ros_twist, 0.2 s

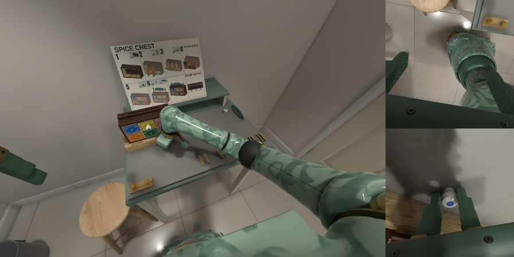R 516 7 839, 17 22 -96, -78 63 1, 21. L 307 275 1125, 0 0 -100, 0 -100 0, 110. Base. Head -16 48. Camera 152 -21 1345, 64 -18 -74, -27 -96 0

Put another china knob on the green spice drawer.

right_twist: {linear: {x: -0.016, y: -0.018, z: 0.078}, angular: {x: 0.00, y: 0.00, z: 0.00}}
right_gripper: {position: 0.000}
left_twist: {linear: {x: 0.000, y: 0.000, z: 0.000}, angular: {x: 0.00, y: 0.00, z: 0.00}}
left_gripper: {position: 0.110}
cmd_vel: {linear: {x: 0.000, y: 0.000}, angular: {z: 0.00}}
head: {pan: 0.00, tilt: 0.00}
